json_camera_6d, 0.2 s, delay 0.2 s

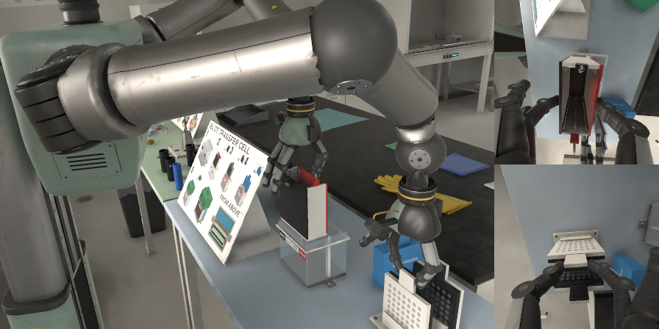R 296 195 779, 7 92 37, -41 -32 86, 33, tips 0 -27 146, 23 103 129, 0 23 147, -23 103 129. L 122 30 962, 6 93 36, 91 -19 36, 48, tips 0 35 145, 23 -77 145, 0 -31 146, -23 -78 145. Base. Camera 643, -7 -93 -37
{"right": {"position": [0.296, 0.195, 0.779], "rotation": [-0.912, 0.210, -0.353, -0.406, -0.318, 0.857], "gripper": 0.033, "thumb": [0.000, -0.027, 0.146], "index": [0.023, 0.103, 0.129], "middle": [0.000, 0.023, 0.147], "ring": [-0.023, 0.103, 0.129]}, "left": {"position": [0.122, 0.030, 0.962], "rotation": [-0.406, -0.306, 0.861, 0.912, -0.194, 0.361], "gripper": 0.048, "thumb": [0.000, 0.035, 0.145], "index": [0.023, -0.077, 0.145], "middle": [0.000, -0.031, 0.146], "ring": [-0.023, -0.078, 0.145]}, "base": [0.000, 0.000, 0.000]}

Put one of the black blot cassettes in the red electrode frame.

{"right": {"position": [0.297, 0.201, 0.782], "rotation": [-0.911, 0.211, -0.353, -0.406, -0.319, 0.857], "gripper": 0.016, "thumb": [0.000, -0.014, 0.141], "index": [0.023, 0.097, 0.134], "middle": [0.000, 0.001, 0.138], "ring": [-0.023, 0.097, 0.134]}, "left": {"position": [0.125, 0.062, 0.976], "rotation": [-0.406, -0.306, 0.861, 0.912, -0.195, 0.360], "gripper": 0.034, "thumb": [0.000, 0.021, 0.142], "index": [0.023, -0.077, 0.145], "middle": [0.000, -0.012, 0.141], "ring": [-0.023, -0.078, 0.145]}, "base": [0.000, 0.000, 0.000]}
